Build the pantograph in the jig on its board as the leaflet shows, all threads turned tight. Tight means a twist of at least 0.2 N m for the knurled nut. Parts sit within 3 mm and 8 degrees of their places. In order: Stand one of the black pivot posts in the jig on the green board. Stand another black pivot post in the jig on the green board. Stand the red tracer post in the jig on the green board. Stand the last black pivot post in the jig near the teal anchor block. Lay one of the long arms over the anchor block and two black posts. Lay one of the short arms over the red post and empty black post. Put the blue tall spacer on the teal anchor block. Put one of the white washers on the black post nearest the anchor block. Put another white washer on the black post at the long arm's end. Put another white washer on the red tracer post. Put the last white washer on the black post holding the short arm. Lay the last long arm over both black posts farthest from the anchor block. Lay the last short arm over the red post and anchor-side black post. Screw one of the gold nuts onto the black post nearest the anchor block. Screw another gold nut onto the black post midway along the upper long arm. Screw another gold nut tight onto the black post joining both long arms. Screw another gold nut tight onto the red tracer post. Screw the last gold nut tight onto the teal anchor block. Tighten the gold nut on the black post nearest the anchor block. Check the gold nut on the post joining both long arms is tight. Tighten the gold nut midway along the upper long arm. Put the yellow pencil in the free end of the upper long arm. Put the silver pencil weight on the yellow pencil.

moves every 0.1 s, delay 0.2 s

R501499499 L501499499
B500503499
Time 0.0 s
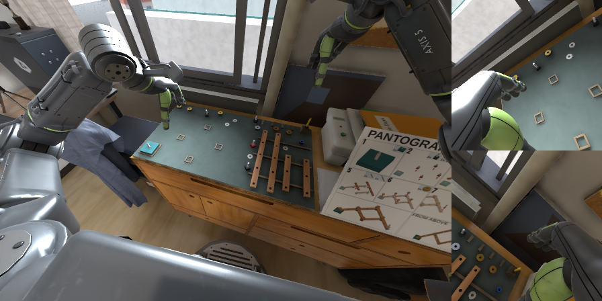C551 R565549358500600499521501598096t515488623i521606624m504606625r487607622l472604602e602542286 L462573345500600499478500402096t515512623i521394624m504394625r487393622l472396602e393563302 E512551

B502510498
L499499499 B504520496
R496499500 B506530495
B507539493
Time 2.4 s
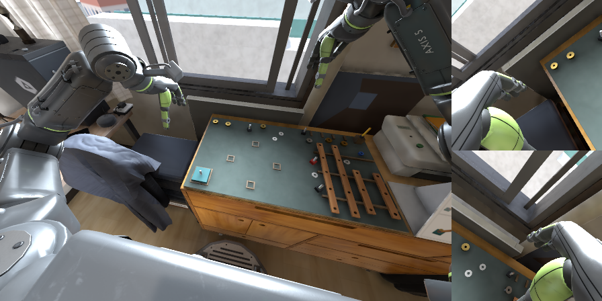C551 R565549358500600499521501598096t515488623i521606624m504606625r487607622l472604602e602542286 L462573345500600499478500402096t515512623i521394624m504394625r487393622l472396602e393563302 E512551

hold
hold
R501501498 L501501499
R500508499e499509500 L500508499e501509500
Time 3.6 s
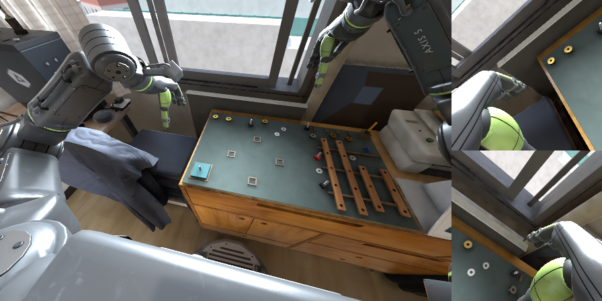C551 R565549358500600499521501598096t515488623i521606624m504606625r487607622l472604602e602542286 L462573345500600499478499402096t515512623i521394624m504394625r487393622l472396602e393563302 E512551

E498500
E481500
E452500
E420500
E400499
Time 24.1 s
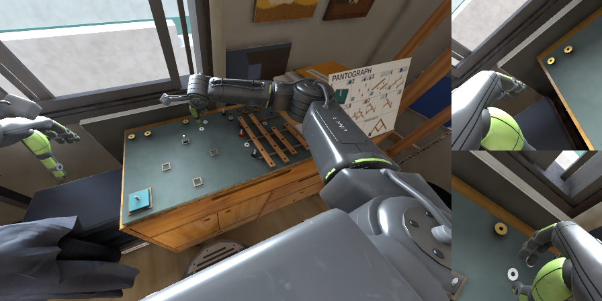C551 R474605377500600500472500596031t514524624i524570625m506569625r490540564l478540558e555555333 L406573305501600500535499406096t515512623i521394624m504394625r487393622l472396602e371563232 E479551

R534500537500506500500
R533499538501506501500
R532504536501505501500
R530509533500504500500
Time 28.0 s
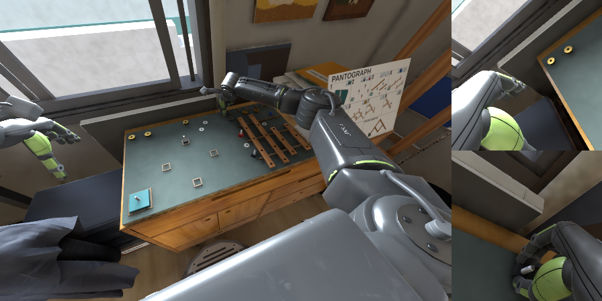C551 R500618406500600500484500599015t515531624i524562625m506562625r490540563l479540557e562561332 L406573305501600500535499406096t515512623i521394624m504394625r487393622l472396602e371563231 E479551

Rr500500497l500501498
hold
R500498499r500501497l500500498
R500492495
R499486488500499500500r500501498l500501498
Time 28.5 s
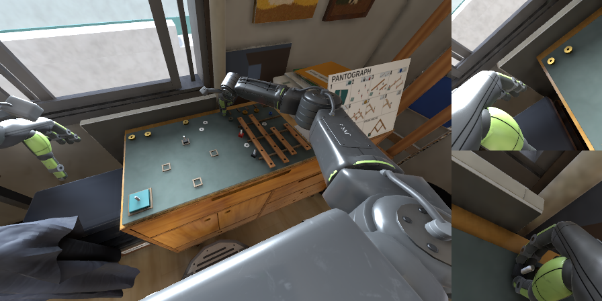C551 R500618406500600501484499599015t515531624i524561626m507561625r490540560l479541554e562561332 L406573305501600500535499406096t515512623i521394624m504394625r487393622l472396602e371563231 E479551

R497485473500497500500
R495488458500496500500
R494490450500496500500r499501499l500500499e521493496
R493492448500495500500
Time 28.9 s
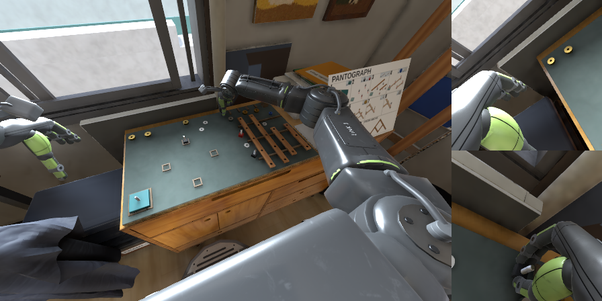C551 R498613400500600501482499598015t515531624i524561626m507561625r490541557l478542552e566559331 L406573305501600500535499406096t515512623i521394624m504394625r487393622l472396602e371563231 E479551

R493493447499495500500
R493494447499495500500t502515496r500502499
R493497447499495500500
R493498446499495500500e503498499
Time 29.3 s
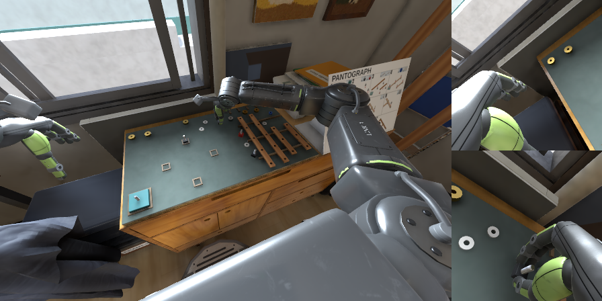C551 R495609379500600501475499597015t515531624i524561626m507561625r490542556l478542551e574556330 L405573305501600500535499406096t515512623i521394624m504394625r487393622l472396602e371563232 E479551

R493499447500495500500
R494501450501496501500
R495503461501497501500
R497504474500497501500
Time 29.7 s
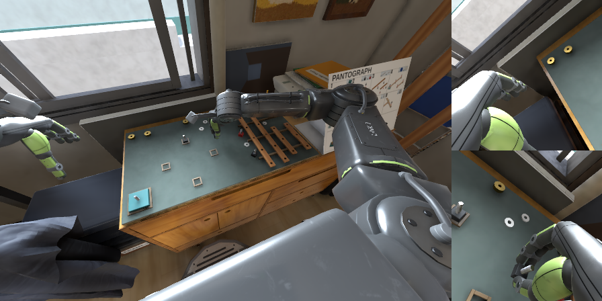C551 R492608356500600501468499595015t516531624i524561626m507561625r490543556l478542551e577556329 L405572305501600499535499406096t515512623i521394624m504394625r487393622l472396602e371563232 E479551

R498502487
R500500496
hold
hold
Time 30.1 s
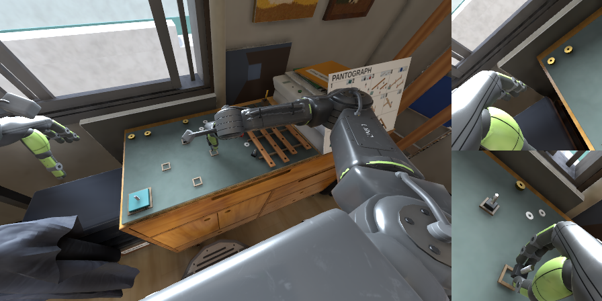C551 R490610344498600502465497594015t516531624i524561626m507561625r490543556l478542551e576558329 L405572306501600500535499406096t515512623i521394624m504394625r487393622l472396602e371563232 E479551

R500501500499500497500
R500504500497500494500
R499507501495500492500
R498508501495500491500
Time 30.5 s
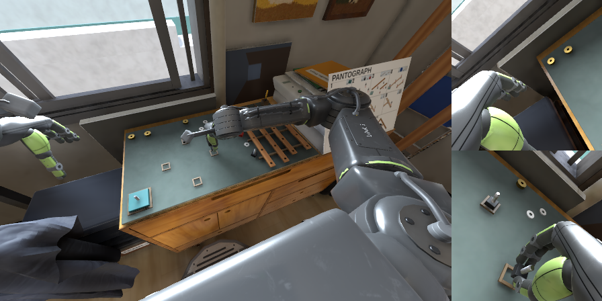C551 R490610344501600501465500594015t516531624i524561626m507561625r490543556l478542551e575558329 L405572306501600500535499406096t515512623i521394624m504394625r487393622l472396602e371563232 E479551

R498507501496500492500
R499505500497500494500
R501503500
R501503499
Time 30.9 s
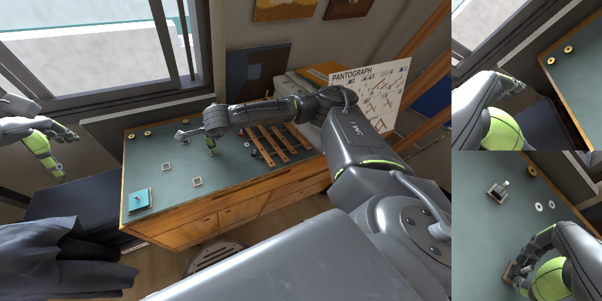C551 R489614344513599494465511593015t516531624i524561626m507561625r490543556l478542551e569557331 L405572306501600500535499406096t515512623i521394624m504394625r487393622l472396602e371563232 E479551

R502503499500500500500
R501502499
R500500500
R499500500
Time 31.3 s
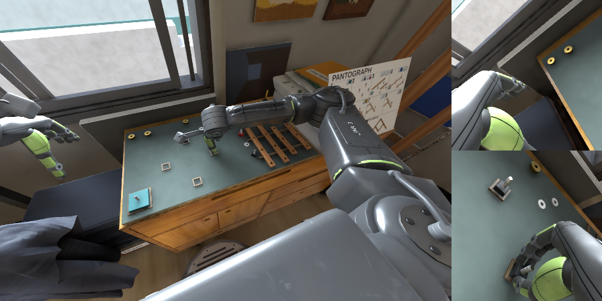C551 R490615344515599493465512593015t516531624i524561626m507561625r490543556l478542551e568558331 L405572306501600500535499406096t515512623i521394624m504394625r487393622l472396602e371563232 E479551

R498500501
Rm499494498
R501499499502500505500
R503500499504500510500e517503495
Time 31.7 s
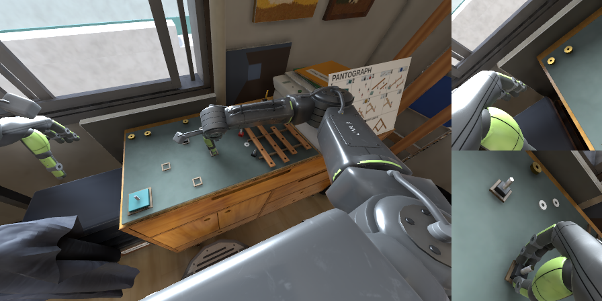C551 R489616345515599493465512593015t515531625i524561625m507561625r490543556l478542551e567558332 L405572306501600500535499406096t515512623i521394624m504394625r487393622l472396602e371563232 E479551

R504501499505500512500
R504502498505500511500
R503502499503500507500
R502501499
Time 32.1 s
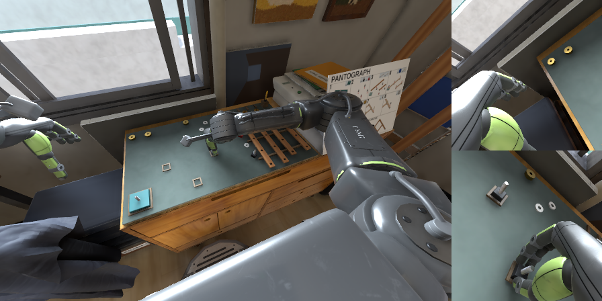C551 R489617344502600498464502593015t515531625i524561626m506561625r490543556l478542551e573561330 L405573306501600500535500406096t515512623i521394624m504394625r487393622l472396602e371563232 E479551

hold
hold
R502500499
hold
R502500500
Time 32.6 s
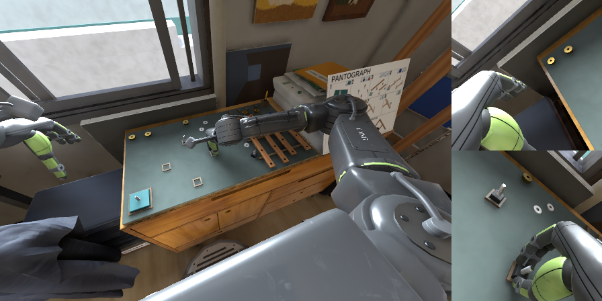C551 R489617344497600500464499593015t515531625i524561626m506561625r490543556l478542551e576562329 L405573306501600500535499406096t515512623i521394624m504394625r487393622l472396602e371563232 E479551

R503500500
R503501500
hold
hold
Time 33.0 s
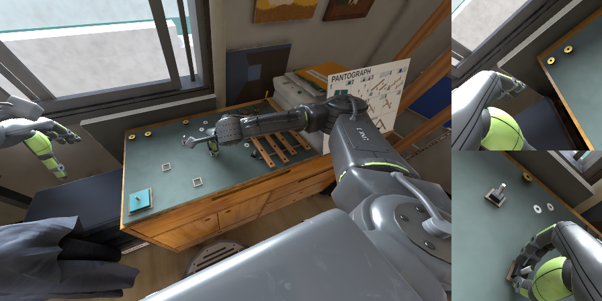C551 R490617344497600500464499593015t515531625i524561626m506561625r490543556l478542551e577562328 L405573306501600500535499406096t515512623i521394624m504394625r487393622l472396602e371563232 E479551

Rt501508498i499497499m500497499
Rt499500500i500499500m500499500
Rt500498500i500502500m500502500
Rt500496500i500504500m500505500
Rt500495499i500507499m500507500r500499502l500499501
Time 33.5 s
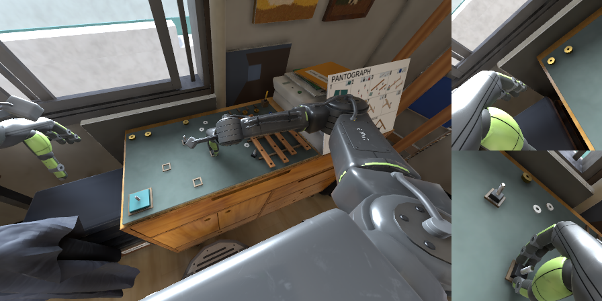C551 R490617344497600500464499593016t516530625i524561626m506561625r490543556l478542551e577562328 L405573306501600500535499406096t515512623i521394624m504394625r487393622l472396602e371563232 E479551

Ri500506500m500508501r500496504l501497503
Rt500499500i500503500m500508501r500499505l501498505
Rm500502500r500499503l501499503
Rt500501500m500499500r500500506l500500502
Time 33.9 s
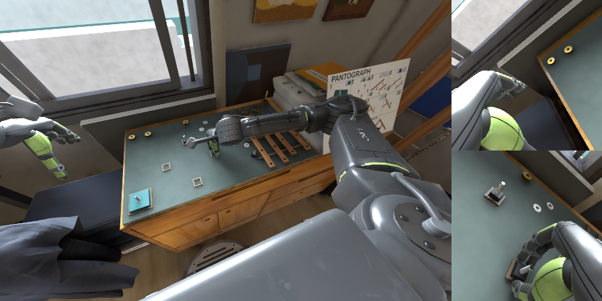C551 R490618344498600500464499593027t515525624i524567625m506567625r490542557l478540552e577562328 L405573306501600500535499406096t515512623i521394624m504394625r487393622l472396602e371563232 E479551

Rl500500502
hold
Rr500500502l501500502
Rl501500502
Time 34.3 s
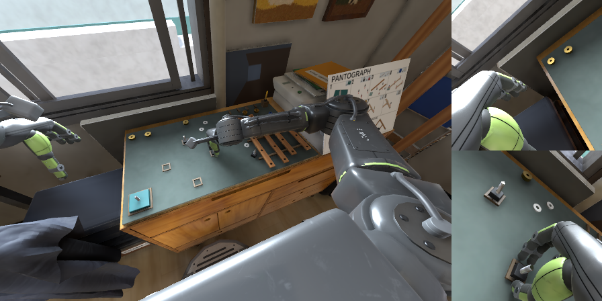C551 R490618344498600500464499593028t515525624i524568625m506569625r490540564l478539556e577562328 L405573306501600500535499406096t515512623i521394624m504394625r487393622l472396602e371563232 E479551

R500494500t500502500i500498500m500499500l501500502
R500484499t500507499i499496499m500497499r500500498l500501500
R504477502501498499500t500502500i500499500m500499500r500499500l500500501
R509475507500493498500t499499500i500501500
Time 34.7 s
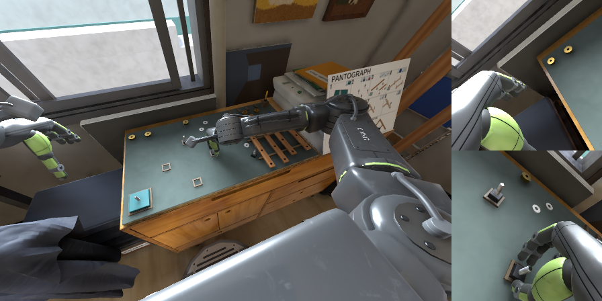C551 R490616344498600500464499593026t516526624i524567625m506568625r490540566l479539559e577562328 L405573306501600500535499406096t515512623i521394624m504394625r487393622l472396602e371563232 E479551

R518480514500486498500r500500501
R529488523500478499500e539488482
R536494529499474499500e542489478
R538497531500472500500e538492477
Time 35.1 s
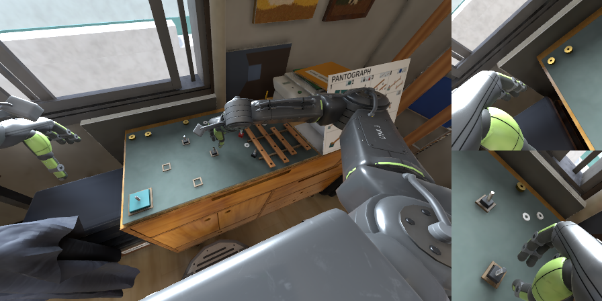C551 R496608349500600500450500587025t515527624i524567625m506567625r490540566l479539559e583557327 L406573306501600500535499406096t515512623i521394624m504394625r487393622l472396602e371563232 E479551

R535500529500472500500
R534501529500473500500
R530503526501476500500
R520507516501484501500
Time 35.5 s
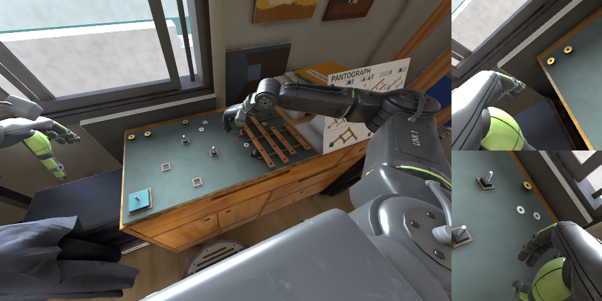C551 R511607362501600499420501560026t515526624i524567625m506567625r490540566l479539559e598553317 L405573306500600500535500406096t515512623i521394624m504394625r487393622l472396602e371563232 E479551

R510509507500492500500
R503504502
R500500499501499500500
R500499498501499500500
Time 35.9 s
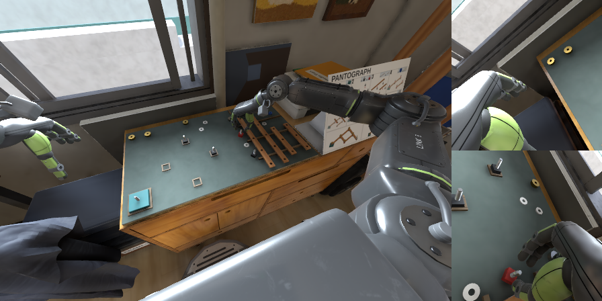C551 R519610369500600500410500543026t515526624i524567625m506567625r490540566l479539559e601555315 L405573306500600500535499406096t515512623i521394624m504394625r487393622l472396602e371563232 E479551

hold
hold
R500507499
R500515499
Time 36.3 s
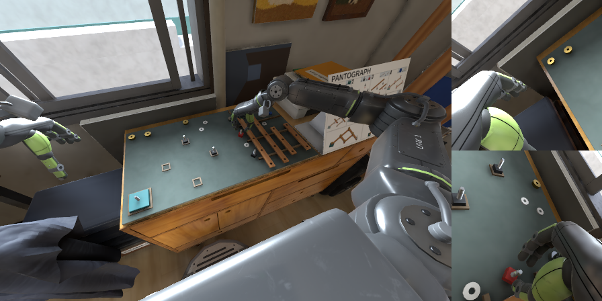C551 R519610369500600501409500542026t515526624i524567625m506567625r490540566l479539559e601555315 L405573306501600500535499406096t515512623i521394624m504394625r487393622l472396602e371563232 E479551

R500517499499500500500
R500514499
R500508499
R500502499
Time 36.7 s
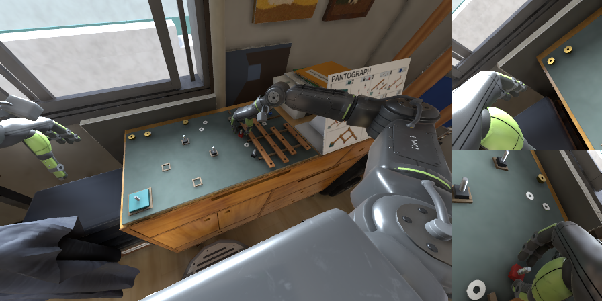C551 R519616369500600500409500542026t515526624i524567625m506567625r490540566l479539559e600557315 L405573306500600500535499406096t515512623i521394624m504394625r487393622l472396602e371563232 E479551

hold
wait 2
R500499499t500505500i500496500m500495500
hold
Ri500495500m500495500
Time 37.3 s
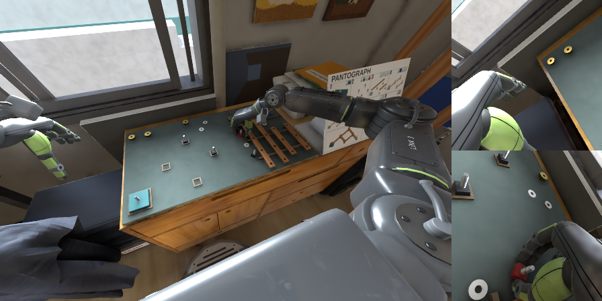C551 R519617369500600500409500542026t515526624i524567625m506567625r490540566l479539559e600557316 L405573306500600500535499406096t515512623i521394624m504394625r487393622l472396602e371563232 E479551

Rt500504500i500495500m500495500
Rt500499500i500497500m500500499
Rt501505499m500498499
Rt501511497i499497499m500496498r500500497l500500498
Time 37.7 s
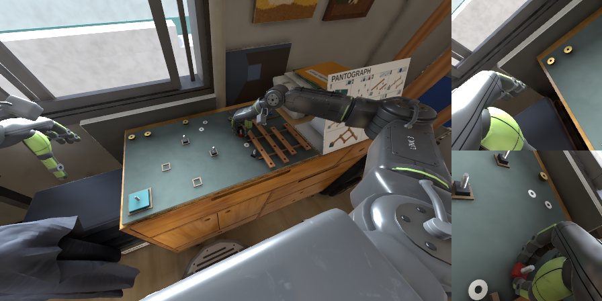C551 R519617369500600500409500542018t515530624i524563626m506562626r490540566l479539559e600557316 L405573306501600500535499406096t515512623i521394624m504394625r487393622l472396602e371563232 E479551

Rt502516496i499495498m500493498l501500497
Rt501514496r500500497
Rt501514495i499493497m499492497r500500497l501501497
Rt501514496r500500497
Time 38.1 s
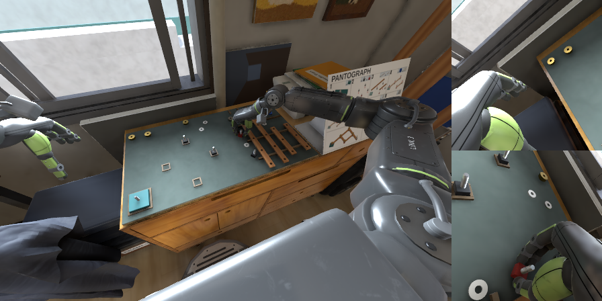C551 R519617369500600500409500542016t515531624i524562626m507562625r490540564l479539558e600557316 L405573306501600500535499406096t515512623i521394624m504394625r487393622l472396602e371563232 E479551

Ri499493498r500500497l500500498
Rr500500497l500500498
R500498499
R498492496500501500500r500501497l500501498
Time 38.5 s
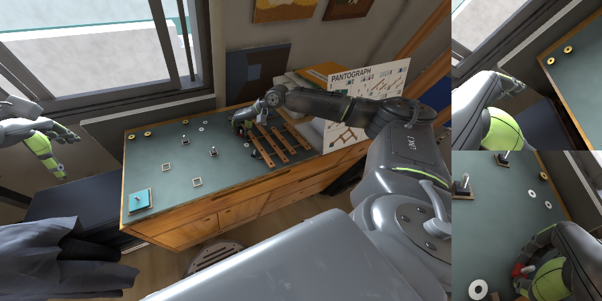C551 R519617369500600500409500542015t515531624i524562625m506561625r490540560l479540555e600557316 L405573306501600500535499406096t515512623i521394624m504394625r487393622l472396602e371563232 E479551

R495485491501503500500
R487483480501508500500
R478484469500512500500r499501499l500501499
R473485463500514500500
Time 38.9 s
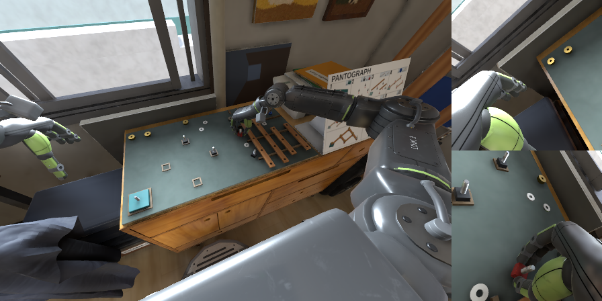C551 R517615367500600500410500544015t515531624i524562625m506561625r490541557l479540552e601556315 L405573306501600500535499406096t515512623i521394624m504394625r487393622l472396602e371563232 E479551

R471485460500515500500e489492509
R471486459499516500500r500502499
R470487458499516501500
R470493458500517501500
